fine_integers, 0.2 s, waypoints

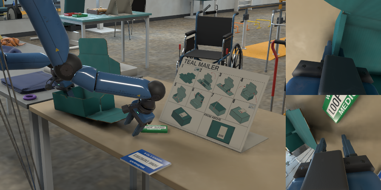R 419 -341 35, 0 57 -82, 1 -82 -57, 48. L 439 129 21, 33 -12 -94, 1 -99 13, 13. Base. Camera -512 -1417 639, 64 70 -31, 74 -68 0
41870,-34117,3517,-25315,-158,20,4835,43894,12879,2120,29775,496,4976,1304,0,0,0

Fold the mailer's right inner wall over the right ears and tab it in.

41866,-34100,3472,-25338,-154,21,4835,43816,12951,1996,29736,500,4987,423,-2,-8,0
